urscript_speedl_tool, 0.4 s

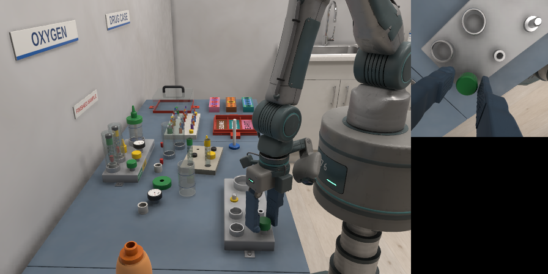R 142 490 643, 0 100 0, 86 -1 51, 40. Base. Camera 549, -1 40 92, 100 2 0

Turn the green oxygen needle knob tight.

speedl(in_tool([0.012, -0.008, 0.001, 0.00, 0.00, -0.83]), a=5)
rq_move(173)
set_base([0.000, 0.000, 0.000])
